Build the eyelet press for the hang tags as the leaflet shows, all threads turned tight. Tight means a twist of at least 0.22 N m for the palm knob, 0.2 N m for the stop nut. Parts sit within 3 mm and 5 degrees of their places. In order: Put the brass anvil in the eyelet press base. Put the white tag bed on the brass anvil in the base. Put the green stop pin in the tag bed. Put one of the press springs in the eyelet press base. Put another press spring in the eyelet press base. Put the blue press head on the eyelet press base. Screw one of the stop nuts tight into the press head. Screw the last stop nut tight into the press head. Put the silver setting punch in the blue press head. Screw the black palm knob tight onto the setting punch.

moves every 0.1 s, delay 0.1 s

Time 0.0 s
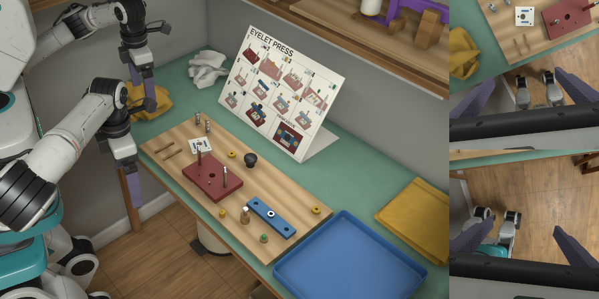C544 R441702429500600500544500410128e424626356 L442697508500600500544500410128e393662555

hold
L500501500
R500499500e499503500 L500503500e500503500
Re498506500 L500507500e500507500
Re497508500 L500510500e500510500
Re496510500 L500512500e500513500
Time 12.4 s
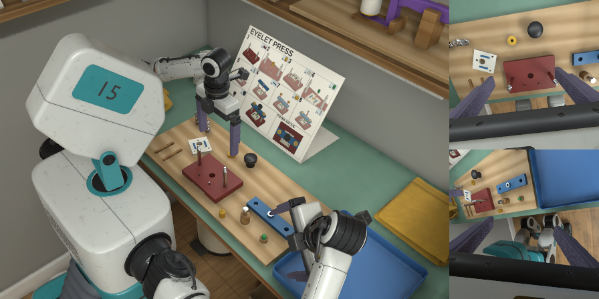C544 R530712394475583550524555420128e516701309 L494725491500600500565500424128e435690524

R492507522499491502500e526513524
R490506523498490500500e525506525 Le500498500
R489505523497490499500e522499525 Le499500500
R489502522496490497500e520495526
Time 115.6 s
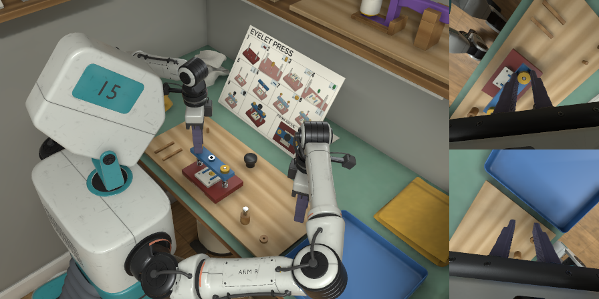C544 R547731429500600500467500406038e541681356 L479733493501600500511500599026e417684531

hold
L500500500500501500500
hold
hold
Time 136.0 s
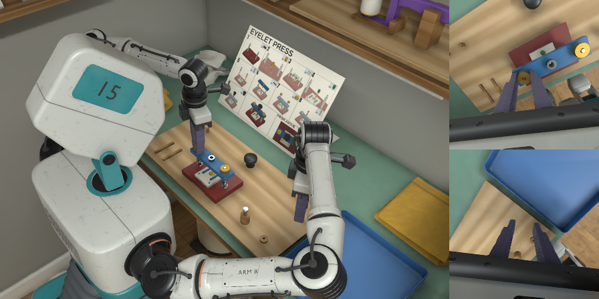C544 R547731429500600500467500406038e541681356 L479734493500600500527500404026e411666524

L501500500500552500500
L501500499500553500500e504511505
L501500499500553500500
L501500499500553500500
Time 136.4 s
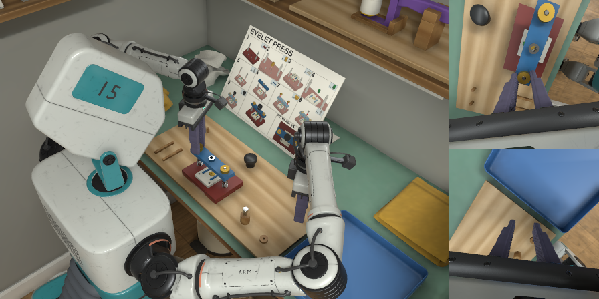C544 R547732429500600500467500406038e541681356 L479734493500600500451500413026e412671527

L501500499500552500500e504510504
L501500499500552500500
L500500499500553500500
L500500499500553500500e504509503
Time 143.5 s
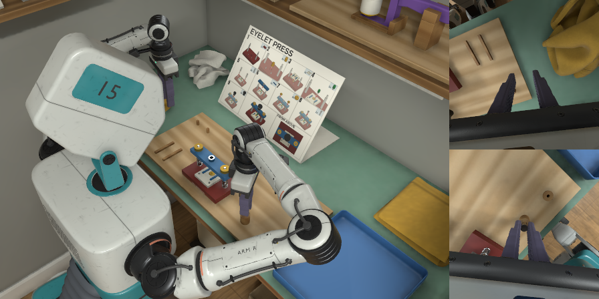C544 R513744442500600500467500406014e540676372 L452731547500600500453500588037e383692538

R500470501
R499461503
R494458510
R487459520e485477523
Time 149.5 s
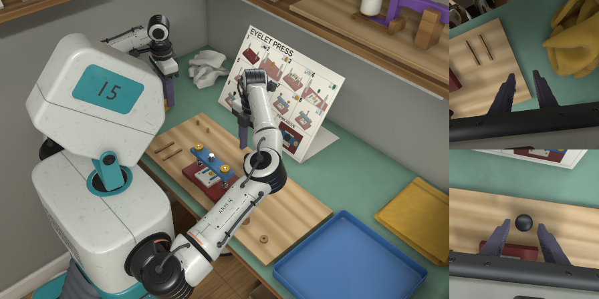C544 R519744497500600500565500424058e522685423 L452731547501600500453500588037e383692538

R500518500e503504499
R500511500
hold
hold
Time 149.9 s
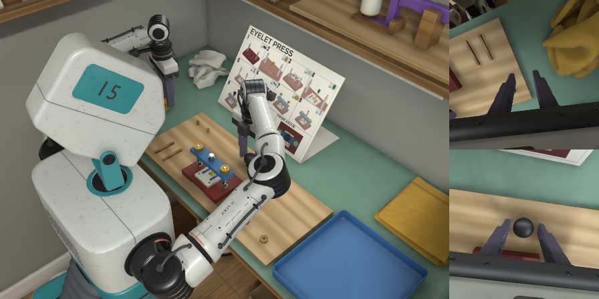C544 R519751497500600500565500424058e524688422 L452731547501600500453500588037e383692538

hold
R500499500500500500460
R500500500500500500460
R500500500500500500460
R500500500500500500460
R500500500500500500490
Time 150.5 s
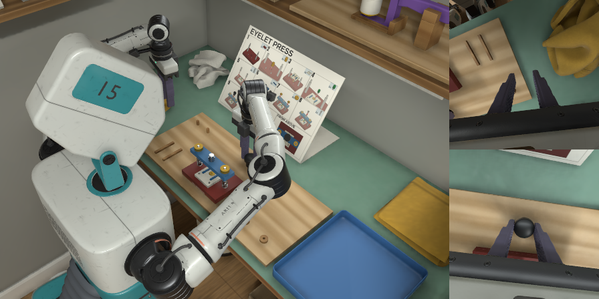C544 R519751497500600500565500424040e524688422 L452731547500600500453500588037e383692538

R500500500500500500490
R499494500500499500490
R496484498500497500500
R489474495500489500500
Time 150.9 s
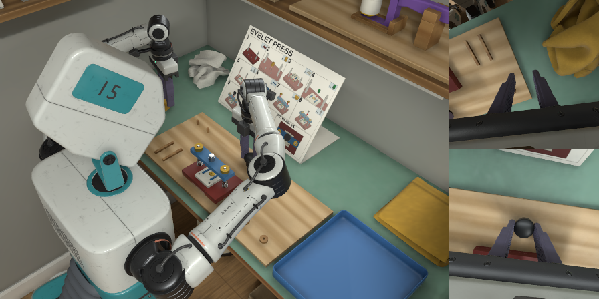C544 R518749497500600500565500424039e524687422 L452731547500600500453500588037e383692538

R481469490500478500500
R474466485500471500500
R470463483499467500500
R467462483499465500500
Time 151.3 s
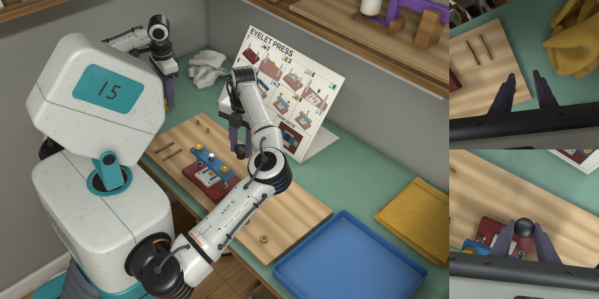C544 R509736492501600501587500451039e523681419 L452731547500600500453500588037e383692538

R467462483499464500500
R467465482500465501500
R466470482500467501500
R473486485499476500500
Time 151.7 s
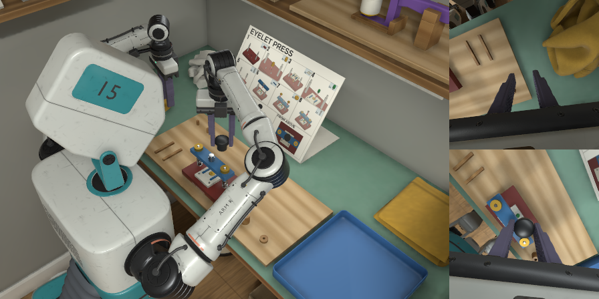C544 R495720484500600501600500502039e521674417 L452731547500600500453500588037e383692538

R485507492499489500500e501500499
R495517497
R499512499
R500505500
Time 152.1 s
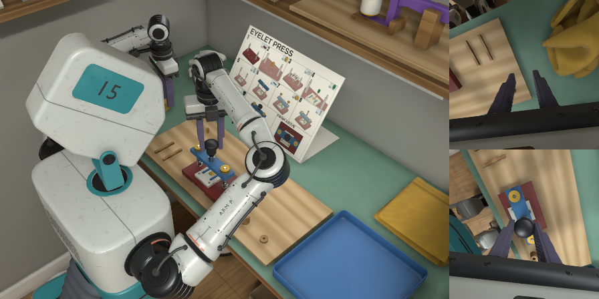C544 R489722481500600500598500518039e521673416 L452731547500600500453500588037e383692538

R500502501500500500500
hold
hold
hold
R500503500
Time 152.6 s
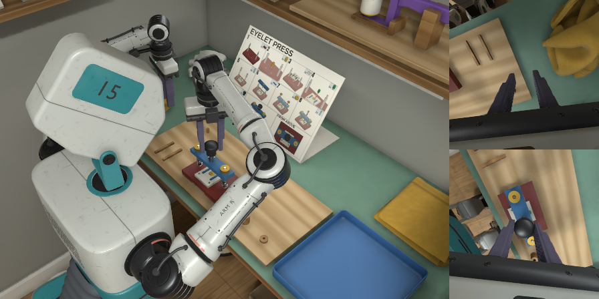C544 R489723481500600500598500518039e522674416 L452731547500600500453500588037e383692538

R500507500
R500508500
R500508500
R500508501
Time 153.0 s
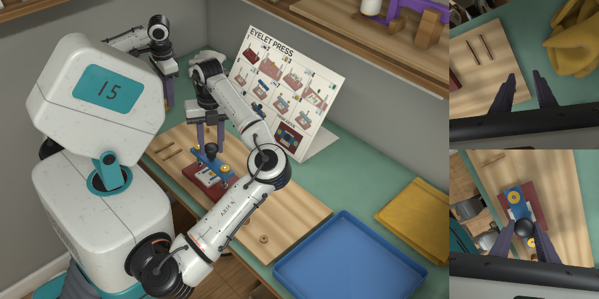C544 R489725481500600500598500518039e523675416 L452731547500600500453500588037e383692538

R500506501
R500503500
hold
hold
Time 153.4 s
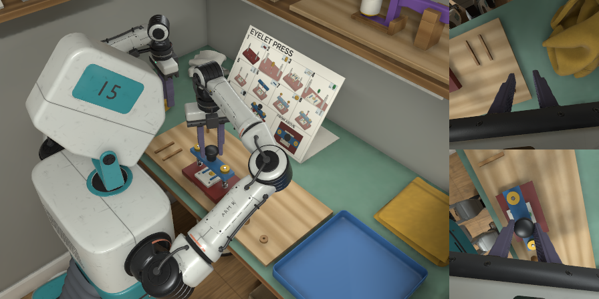C544 R489728481500600500598500518039e523676416 L452731547501600500453500588037e383692538

R500500500
hold
R500501500
R500502500500503500500
R500502500500522500500
R500501500500543501500
R500501500500553501500e496489495
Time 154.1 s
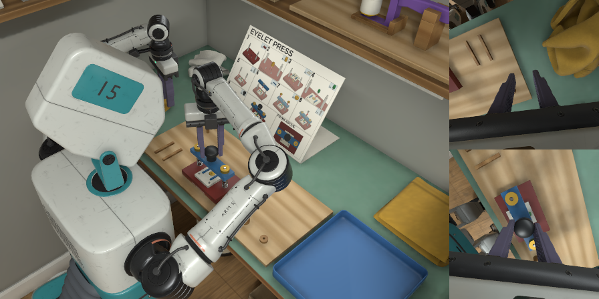C544 R489728481501600500600499505039e523676416 L452731547501600500453500588037e383692538

R500501500500554501500 Le500497499
R501501500500554501500
R501501500500554501500
R501501500501554500500e495487494
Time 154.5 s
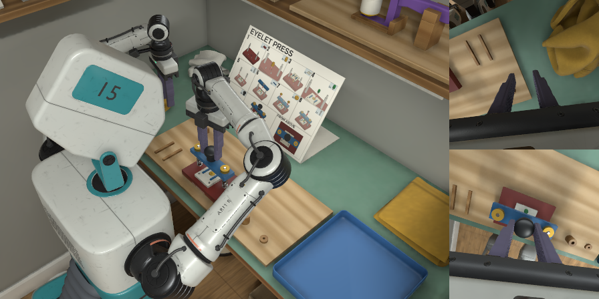C544 R489728481501600500573499432039e521671414 L452731547501600500453500588037e383691537

R501501500501554500500
R501501500501554500500
R501501500501554500500e493486494
R501501500501554500500
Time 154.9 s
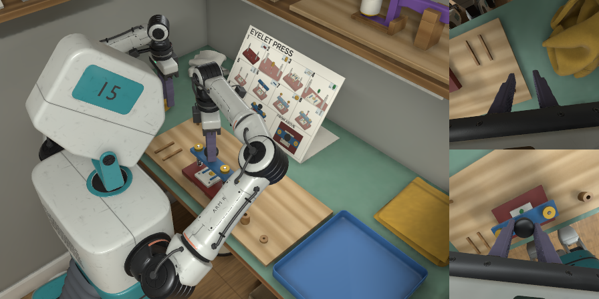C544 R489728481500600500501500400039e518666412 L452731547501600500453500588037e383691537

R501501500500554500500
R501501499500554500500
R501501499500554499500e488484494
R501500499500554500500
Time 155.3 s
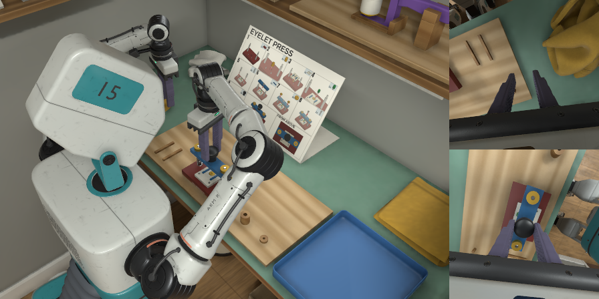C544 R489728481500600500428500431039e515660410 L452731547501600500453500588037e382691537

R501500499500554500500
R501500499499554499500e483486497
R501500499499554500500
R500500499499554500500
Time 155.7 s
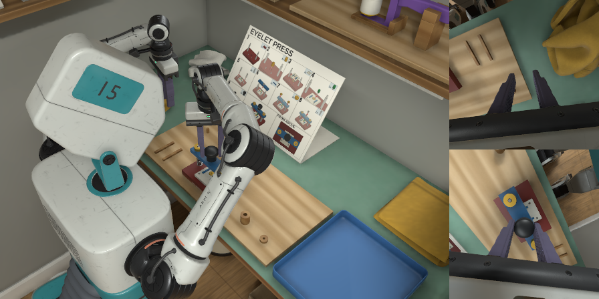C544 R489728481500600501400500505039e509654409 L452731547500600500453500588037e382691537

R500500499499554500500e480486498
R500500499499554500500
R500500499500554500500
R500500499500554500500e487493499
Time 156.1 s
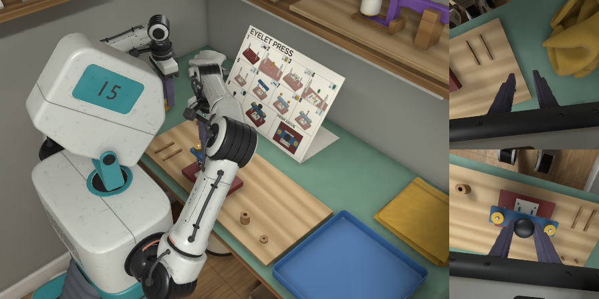C544 R489728481500600500435500576039e501648408 L452731547501600500453500588037e383691537

R500500500500554500500e494498500
R500500500500554500500e496499501
R500500500500554500500e499499500
R500500500500554500500e499500500
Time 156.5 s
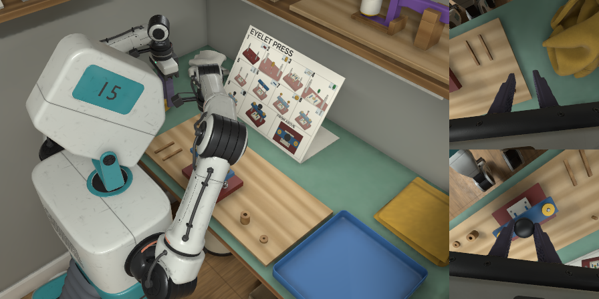C544 R489728481500600500511500599039e497646408 L452731547500600500453500588037e382691537

R500500500500550501500
R500500500500531500500
R500500500500511500500
hold
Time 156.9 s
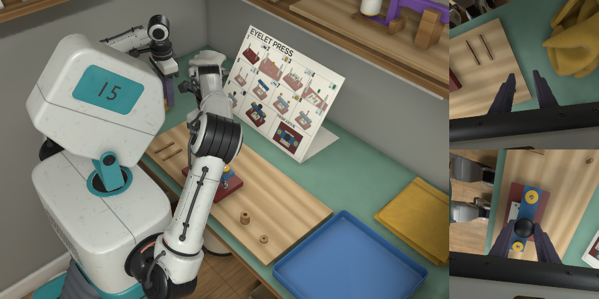C544 R489728481500600501570499571039e495645407 L452731547501600500453500588037e383691537

hold
R500500500500500500510
hold
hold
hold
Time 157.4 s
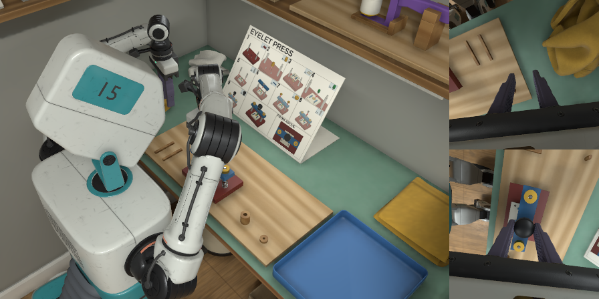C544 R489728481500600501571499570049e494645407 L452731547501600500453500588037e383691537

hold
hold
R500500500500489500500
R500500500500468500500
R500500500500453500500
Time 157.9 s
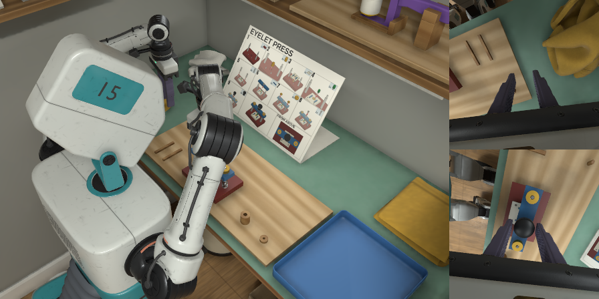C544 R489728481500600501562499579049e495646407 L452731547501600500453500588037e383691537

R500500500500448500500
R500500500500448500500
R500500500500448500500
R500500500500448500500
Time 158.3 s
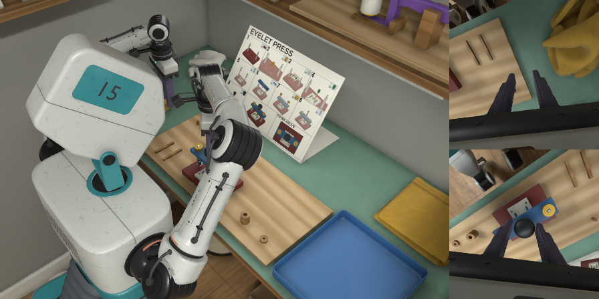C544 R489728481500600500489500599049e504651408 L452731547501600500453500588037e383691537

R500500500500448500500e513510503
R500500500500448499500
R500500500501448499500
R500501500500448500500
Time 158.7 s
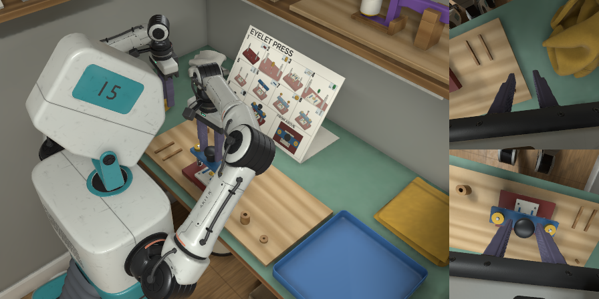C544 R489728481500600500422500562049e510655409 L452731547501600500453500588037e382691537

R500501500500448500500
R500500500500448500500
R500500500500448500500e509512503
R500500500500448500500
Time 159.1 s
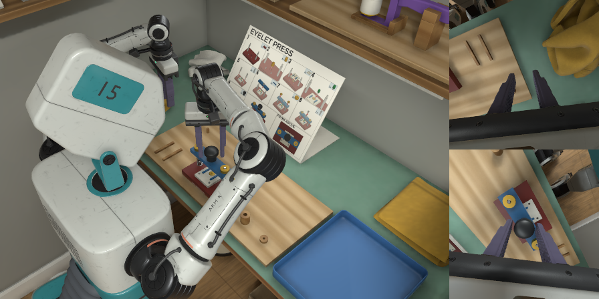C544 R489728481500600500401500489049e516662411 L452731547501600500453500588037e382691537

R500500500500448500500
R500500500500448500500
R500500500500448500500e506511504
R500500500500448500500
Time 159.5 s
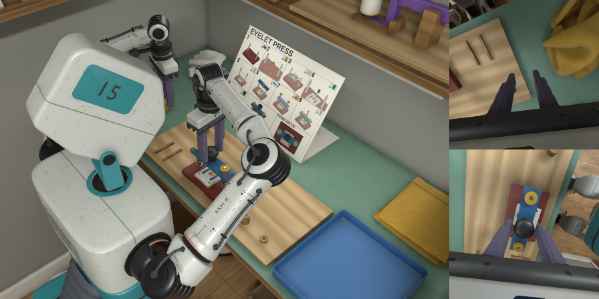C544 R489728481500600501438501422049e520667412 L452731547501600500453500588037e382691537

R500500500500448500500
R500501500500449500500
R500501500500449499500
R500500500500448499500e502508504
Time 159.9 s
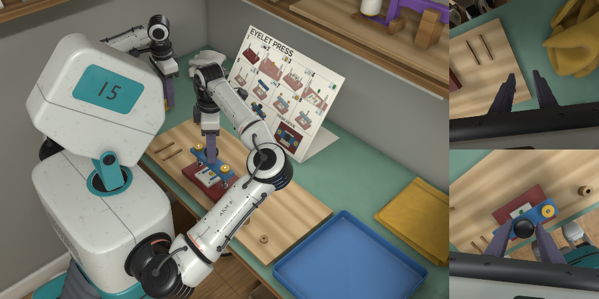C544 R489728481500600501511501401049e522673414 L452731547501600500453500588037e382691537

R499500500500447500500
R500500500499459500500
R500500500500481500500
hold
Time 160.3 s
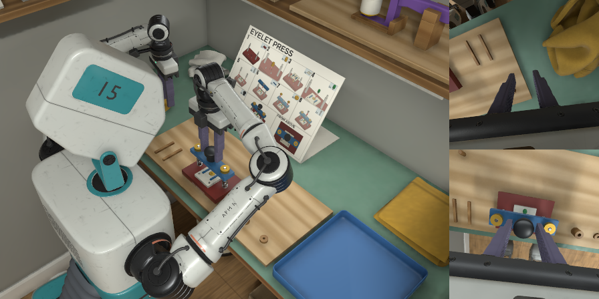C544 R489728481500600500569500428049e524677416 L452731547500600500453500588037e382691537

R500500500500500500500
hold
hold
R500500499500500500460
R500500499500500500460
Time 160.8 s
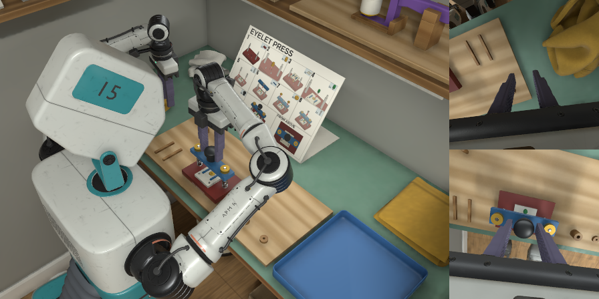C544 R489728481500600500570501428049e524677416 L452731547500600500453500588037e382691537

R500500500500500500460
hold
R500500500500500500460
R500500499500500500490
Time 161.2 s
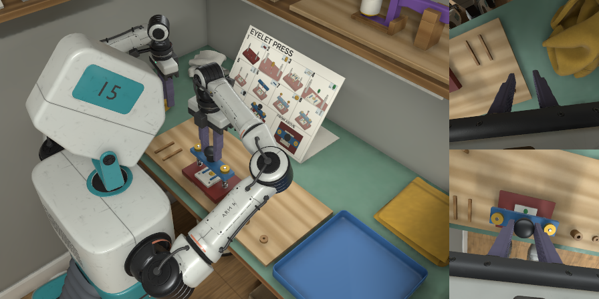C544 R489728481500600500570501429040e524677416 L452731547501600500453500588037e382691537

R500500500499512499490
R500500500499533499490
R501500499500547500500e497489495
R501500499500551500500
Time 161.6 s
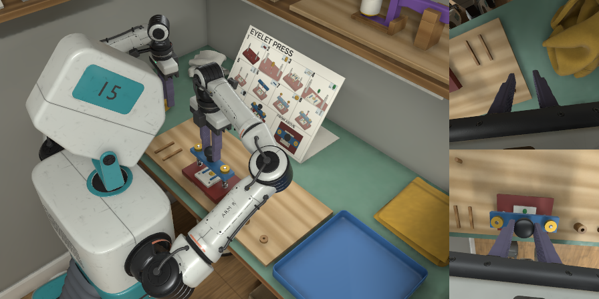C544 R489728481500600500552500415039e523676416 L452731547500600500453500588037e382691537

R500500500499552500500
R500500500499552500500
R500500500500552500500e494487496
R500500499499553500500
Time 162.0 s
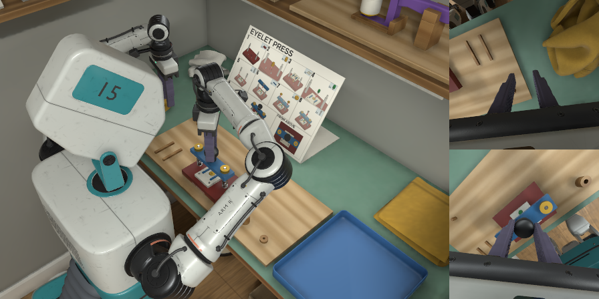C544 R489728481500600501477501403039e522671414 L452731547500600500453500588037e383691537

R501500499499553500500
R500500500499552500500
R500500500499552500500e491486497
R500500500499552501500
